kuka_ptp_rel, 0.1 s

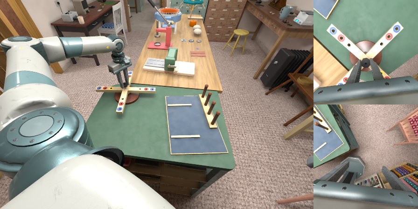R joints 103 51 -85 127 -75 97 -103, 467 -233 296, 0 0 -100, 0 -100 0, 128. L joints 81 84 -92 92 -91 79 99, 480 647 98, 0 0 -100, -100 -2 0, 32. Torso joints 783. Base. Head 41 48. Camera 114 54 647, 50 44 -74, 66 -75 0

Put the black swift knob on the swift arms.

L: PTP_REL {A1 -0.30, A2 -0.07, A3 -0.13, A4 -0.09, A5 -0.04, A6 -0.44, A7 -0.01}
L: GRIP(22.5)
